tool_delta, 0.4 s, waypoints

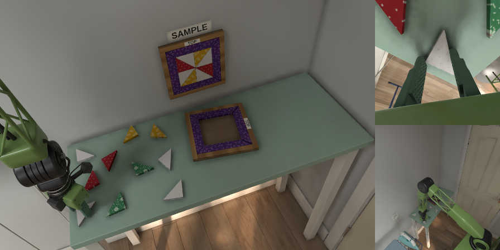R -399 750 384, 0 100 0, 91 0 -41, 40. Base. Camera 759, -9 74 67, 99 12 0

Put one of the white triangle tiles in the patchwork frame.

R501502489500500501490 B500500500
